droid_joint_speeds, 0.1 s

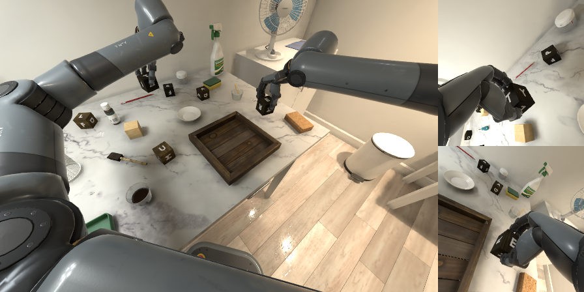R joints 96 60 -85 102 86 -50 32, 647 -52 122, 0 -1 -100, 82 58 0, 47, tips 17 14 123, 26 77 124, 6 77 124, -14 43 56. L joints 72 69 -54 91 52 -115 77, 613 410 182, -23 17 -96, -53 -85 -3, 47, tips 17 -13 123, 26 -77 125, 6 -76 125, -14 -42 57. Torso joints 439. Base. Head 13 50. Camera 127 18 440, 63 14 -76, 22 -98 0

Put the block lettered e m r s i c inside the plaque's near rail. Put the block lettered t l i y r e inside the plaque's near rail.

[-0.10, 0.57, 0.11, 0.90, 0.25, 0.11, -0.34, 0.67, 0.000, 0.000, 0.000, 0.000, 0.000, 0.000, 0.000, 0.000, 0.000, 0.000, 0.000, 0.000, 0.40, 0.51, -0.56, 1.08, 0.70, 0.05, 0.68, 0.67, 0.000, 0.000, 0.000, 0.000, 0.000, 0.000, 0.000, 0.000, 0.000, 0.000, -0.010, 0.001, 0.019, 0.000, 0.000, 0.00, 0.00, 0.00]
